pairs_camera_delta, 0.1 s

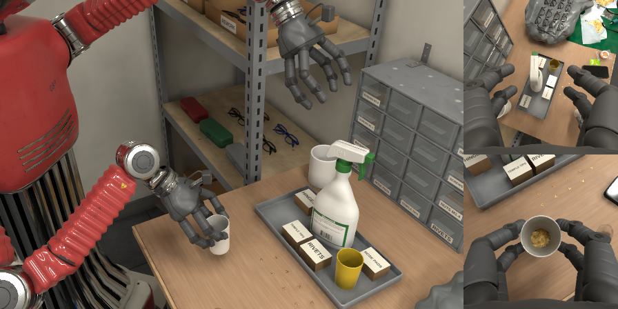R -32 160 955, 63 64 44, -3 59 -81, 38, tips 19 -27 146, 18 28 146, -18 28 146, -18 -27 146. L 183 -122 847, 49 87 10, -66 44 -60, 74, tips 18 45 146, 18 -45 147, -18 -45 146, -18 45 146. Camera 1519, 0 -81 -58

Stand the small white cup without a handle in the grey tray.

R: position x=+28 y=-31 z=+6 rotation rx=+0.0 ry=-1.7 rz=-1.1 grip=-15 thumb thumb_x=+0 thumb_y=+4 thumb_z=-1 index index_x=+0 index_y=-8 index_z=-2 middle middle_x=+0 middle_y=-7 middle_z=-2 ring ring_x=+0 ring_y=+7 ring_z=-2 | L: position x=+0 y=+0 z=+0 grip=+1 thumb thumb_x=+0 thumb_y=+0 thumb_z=+0 index index_x=+0 index_y=+0 index_z=+0 middle middle_x=+0 middle_y=+0 middle_z=+0 ring ring_x=+0 ring_y=+0 ring_z=+0
